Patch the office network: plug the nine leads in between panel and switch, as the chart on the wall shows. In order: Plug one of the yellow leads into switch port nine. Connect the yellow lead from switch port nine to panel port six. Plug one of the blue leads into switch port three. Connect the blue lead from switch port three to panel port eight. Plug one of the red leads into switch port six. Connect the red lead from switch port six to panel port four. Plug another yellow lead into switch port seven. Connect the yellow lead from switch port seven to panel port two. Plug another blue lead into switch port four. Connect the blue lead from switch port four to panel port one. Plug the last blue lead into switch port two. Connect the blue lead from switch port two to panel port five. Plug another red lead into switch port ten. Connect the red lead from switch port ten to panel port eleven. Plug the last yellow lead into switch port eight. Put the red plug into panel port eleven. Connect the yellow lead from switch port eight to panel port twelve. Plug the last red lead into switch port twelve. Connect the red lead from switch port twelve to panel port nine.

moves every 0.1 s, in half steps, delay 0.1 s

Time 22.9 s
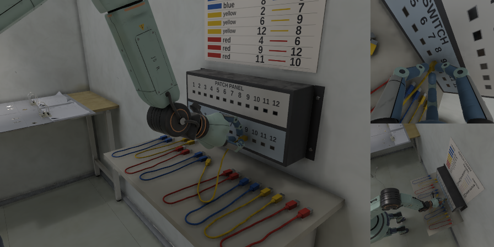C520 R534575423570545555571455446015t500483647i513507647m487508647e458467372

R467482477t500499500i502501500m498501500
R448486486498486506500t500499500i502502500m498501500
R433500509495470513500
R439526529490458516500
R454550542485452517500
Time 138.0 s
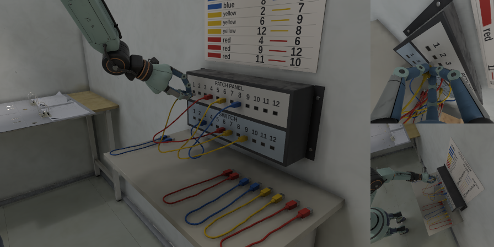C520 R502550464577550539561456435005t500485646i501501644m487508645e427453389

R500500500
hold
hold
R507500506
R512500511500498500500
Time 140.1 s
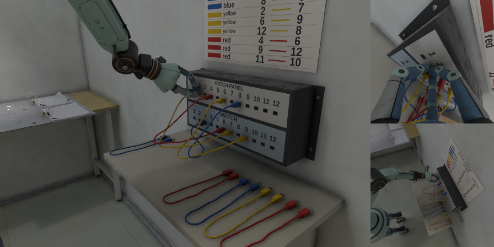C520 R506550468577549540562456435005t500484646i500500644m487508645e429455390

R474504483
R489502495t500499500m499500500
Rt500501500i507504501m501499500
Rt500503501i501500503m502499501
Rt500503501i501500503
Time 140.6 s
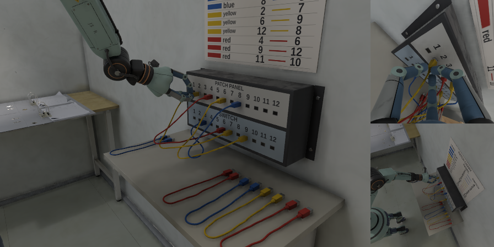C520 R502551465579546541560455434012t500482646i505504644m485508645e428454390

Rt500503501i499499502m502499501
Rt500505500i497498500m503498500
Rt500505500i498499500m503498500
Rt500505500m504498500
Rt500505500i500500499m504498500
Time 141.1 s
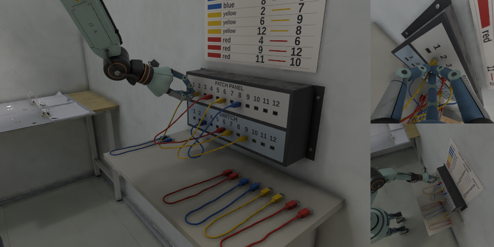C520 R502551465579546541560455434004t500488647i504503647m488507646e428454390

R500500500t500505500m504498500
Rt500505497i493496496m505497497
Rt500507496i490494495m508495495
Rt500508495i489493494m509494494
R505498503i489493494m510494494
R511498507t500509496i488492493m511494494
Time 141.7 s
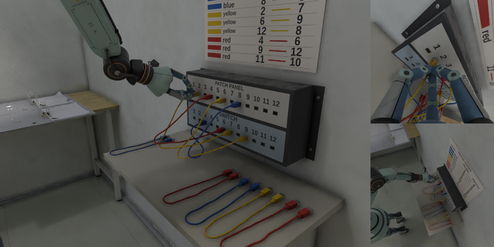C520 R502551465579546541560455434000t500491646i503502646m491505646e428454390

R516498510t500510495i488492492m512493493
R519498513t500506497i492495495m508496496
R521498514i493495496m507497497
R522498512
R520500511
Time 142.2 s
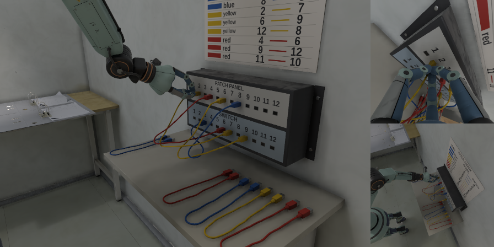C520 R504550466579546541561455434000t500490646i502502646m490505646e428455390

R516500510i493495496
R505502503t500503498i498498497m505498497
R497504497t500498499i506502499m500501499
R495504497t500494500i511505500m496502500
Rt500494501i510505501
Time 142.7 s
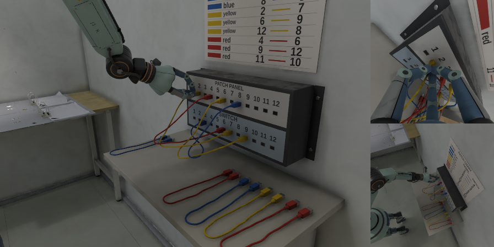C520 R503551466579546541560455434002t500489646i505503645m490506646e428455390

Rm496502501
hold
R499498498t500496500i504503500m497502500
R481488485
R465480466t500498500i502501500m498501500
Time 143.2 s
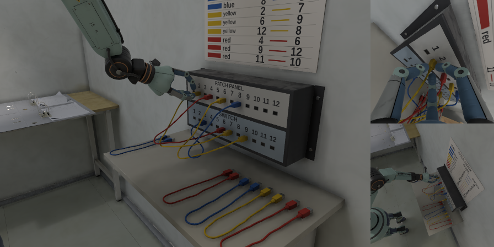C520 R503550465579546541560455434018t500483647i514508647m485508646e428455390

R463490437496496501500
R471508412491492504500
R485526399490490508500
R496540396489490510500
R506548396489492510500
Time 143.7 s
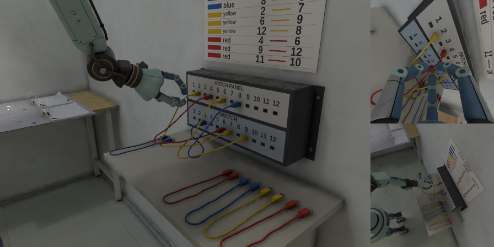C520 R495552444575551543566454441021t500482647i516509647m484509646e425446380

R516550401489494512500
R528556408491494512500
R542560418493496513500
R559566433495498513500
R570568444497498512500
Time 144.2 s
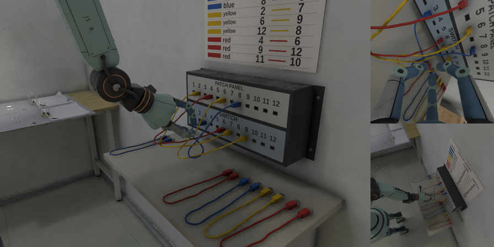C520 R502567419566562543574457448020t500482647i516509647m484509646e435446372

R578568454499496510500
R582566462500496508500
R581564465500494506500
R572560469499494504500
R556546477499494502500
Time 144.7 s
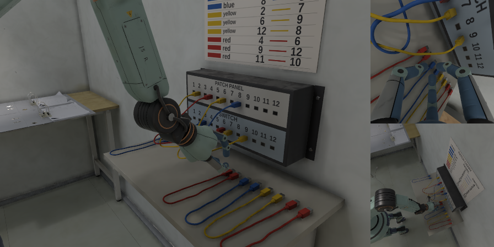C520 R524586408559567545579463452021t500482647i516509647m484509646e455461368

R537530485499496502500
R519514492
hold
hold
hold
hold
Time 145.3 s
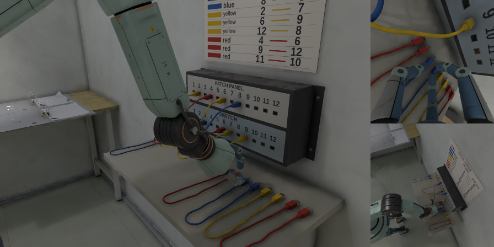C520 R531591405557568546581464454021t500482647i516509647m484509646e462468366

R514516510
R526530519
R527534522
R522530518500498500500
R513526512
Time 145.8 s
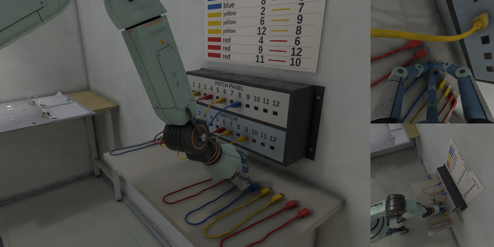C520 R535597409557568546581464454021t500482647i516509647m484509646e465474368

R507522506
hold
R500508500
Rt500503501i495497500m503497500
hold
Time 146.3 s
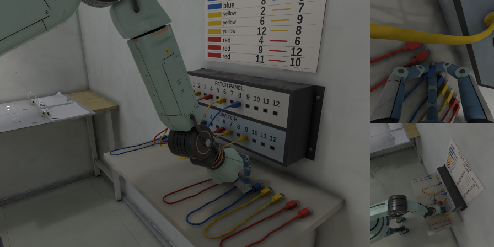C520 R537600410557568547581464454018t500484645i516509647m485510646e467478369

Rt500500501m501499500
Rt500496501i495497500m498500500
Ri495497500
Ri495497500m498499500
Ri495497499
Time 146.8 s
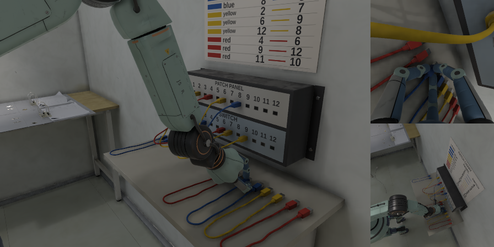C520 R537600410557568547581464454011t500486645i509505647m486510646e467478369

Rt500501500i497498498m502497499
Rt500504499i492496495m507494497
Rt500508497i488494492m511492494
R499504498i487493492m511492494
R497498497t500507496
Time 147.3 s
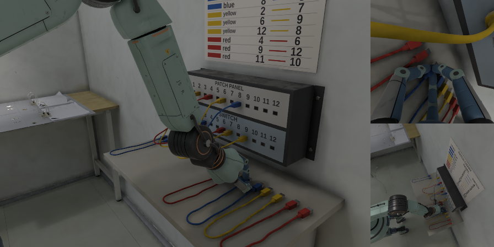C520 R537600410557568547581463454009t500487645i507504646m487509646e467478369

R493486496i489494493
R489474493i492495494
R488460491t500506497i497498498m508493495
R488454491t500505498i500499500m506494496
R489458493
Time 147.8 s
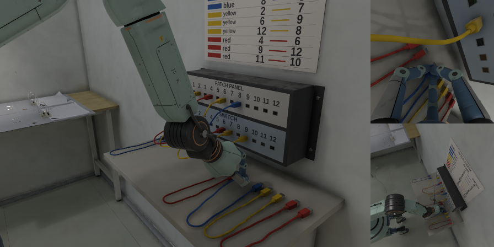C520 R535593409557568547581464454005t500487645i503502644m487509646e465473368

R493468496
R497480497i499500500
hold
hold
Rt500506497i500499500m505493496
